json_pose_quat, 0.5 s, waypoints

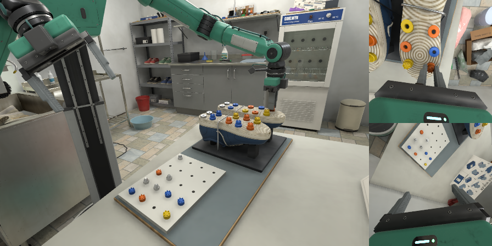R 517 13 366, 31 36 -88, 14 90 42, 110. L 429 685 168, 0 0 -100, -36 93 0, 17. Base. Camera 952 9 439, -83 42 -38, 48 88 -7
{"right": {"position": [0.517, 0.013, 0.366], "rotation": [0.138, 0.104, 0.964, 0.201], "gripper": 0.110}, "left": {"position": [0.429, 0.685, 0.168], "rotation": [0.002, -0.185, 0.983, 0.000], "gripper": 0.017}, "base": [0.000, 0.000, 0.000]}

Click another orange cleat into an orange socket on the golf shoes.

{"right": {"position": [0.517, 0.013, 0.365]}, "left": {"position": [0.429, 0.685, 0.171], "rotation": [0.001, -0.185, 0.983, -0.001], "gripper": 0.032}}
